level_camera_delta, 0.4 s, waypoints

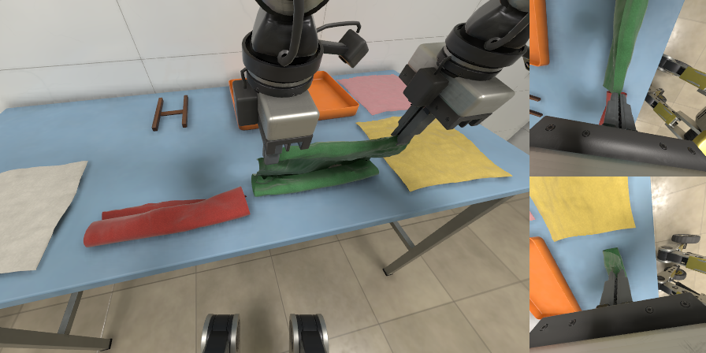R 232 213 279, -4 98 18, 21 18 -96, 2. L 9 204 224, -4 98 17, 21 17 -96, 2. Base. Head 0 49. Camera 344, 0 75 66, 100 0 0

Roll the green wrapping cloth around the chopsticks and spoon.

R507521469493500498501 L508522466493500498501 E500500
